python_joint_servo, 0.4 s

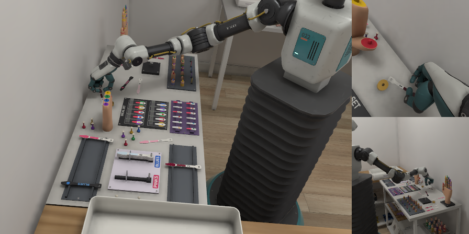R joints 13 50 74 39 -54 18, 470 -619 29, 0 0 -100, 89 -45 0, 4, tips 18 33 106, 18 61 108, 7 44 74, -10 40 66, -21 39 60. Torso joints 312. Base. Camera 1146 337 854, -61 -49 -63, -69 72 11
arm.servo_j([0.235, 0.877, 1.287, 0.675, -0.939, 0.306])
arm.gripper.move(0.004)
arm.move_thumb(0.018, 0.033, 0.106)
arm.move_index(0.018, 0.061, 0.108)
arm.move_middle(0.007, 0.044, 0.074)
arm.move_ring(-0.010, 0.040, 0.066)
arm.move_little(-0.021, 0.039, 0.060)
torso.move(0.312)
base.move(0.000, 0.000, 0.000)

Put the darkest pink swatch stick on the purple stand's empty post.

arm.servo_j([0.247, 0.839, 1.244, 0.623, -0.910, 0.315])
arm.move_thumb(0.018, 0.034, 0.106)
arm.move_ring(-0.010, 0.040, 0.065)
